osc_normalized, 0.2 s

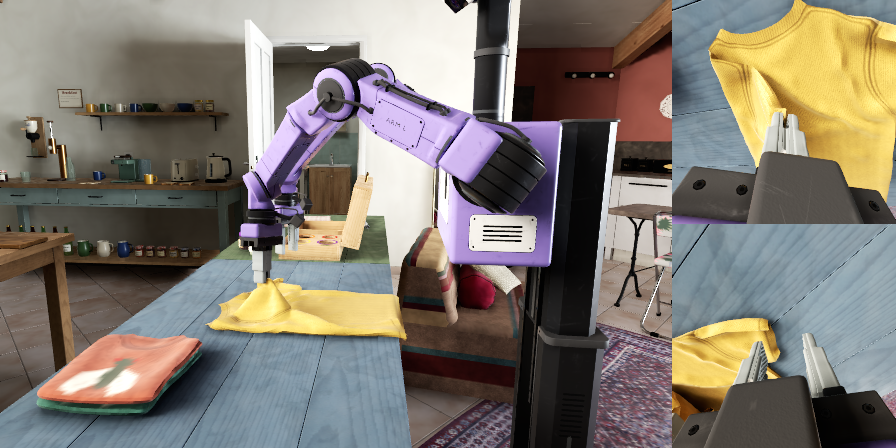R 541 -230 901, 0 1 -100, -46 -89 -1, 42. L 536 6 890, -2 14 -99, -33 -93 -13, 4. Base. Camera 223 940 1197, 15 -97 -19, -99 -15 0

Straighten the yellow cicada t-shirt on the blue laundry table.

[-0.002, -0.003, 0.000, 0.000, 0.000, 0.000, 0.11, 0.003, -0.058, -0.091, 0.031, 0.011, -0.070, 0.91, 0.000, 0.000, 0.000]
